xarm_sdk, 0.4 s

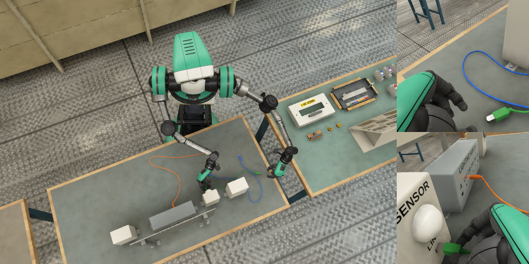R 650 80 47, 67 22 -71, 35 -94 3, 3, tips 16 35 124, 16 59 125, 6 45 63, -11 43 56, -22 42 51. L 548 479 46, -4 -46 -89, -100 9 0, 12, tips 16 -28 125, 15 -67 126, 6 -43 74, -10 -40 66, -21 -39 59. Base. Camera 1018 48 1948, -37 -1 -93, 0 100 -1
right.set_servo_cartesian([649.8, 80.4, 47.1, 177.2, -44.9, 22.4])
right.set_gripper_position(23)
right.move_thumb(16.1, 34.6, 124.2)
right.move_index(16.3, 59.2, 125.3)
right.move_middle(6.2, 45.1, 62.7)
right.move_ring(-10.5, 42.8, 55.6)
right.move_little(-22.0, 41.5, 50.8)
left.set_servo_cartesian([547.5, 479.2, 45.6, 179.8, -27.5, -95.0])
left.set_gripper_position(108)
left.move_thumb(15.5, -27.8, 124.8)
left.move_index(15.4, -66.8, 125.6)
left.move_middle(6.1, -43.2, 74.2)
left.move_ring(-9.9, -40.1, 65.9)
left.move_little(-21.2, -38.7, 59.2)
base.move(0.0, 0.0, 0.0)

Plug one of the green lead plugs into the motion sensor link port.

right.set_servo_cartesian([657.1, 84.4, 47.1, 177.3, -44.8, 22.4])
right.set_gripper_position(0)
right.move_thumb(17.8, 48.1, 120.4)
right.move_index(18.2, 46.1, 120.5)
right.move_middle(6.2, 45.1, 62.6)
right.move_ring(-10.3, 42.6, 55.7)
right.move_little(-21.5, 41.5, 50.8)
left.set_servo_cartesian([547.4, 479.2, 45.5, 179.7, -27.5, -95.0])
left.set_gripper_position(107)
left.move_thumb(15.5, -28.4, 124.8)
left.move_index(15.3, -65.9, 125.5)
left.move_middle(5.8, -43.6, 73.8)
left.move_ring(-9.9, -40.1, 65.8)
left.move_little(-20.9, -38.9, 58.8)
